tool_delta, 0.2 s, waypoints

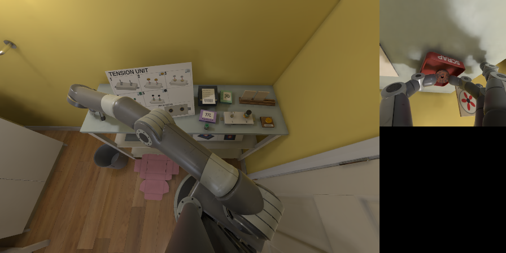R -517 682 482, -23 87 44, -94 -8 -32, 24, tips 0 -26 158, 30 95 177, 0 22 161, -30 94 176. Camera 713, 0 90 44, 100 0 0

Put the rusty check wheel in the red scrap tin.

R499500499500500500501t500498500i500500500m500501500r500500500
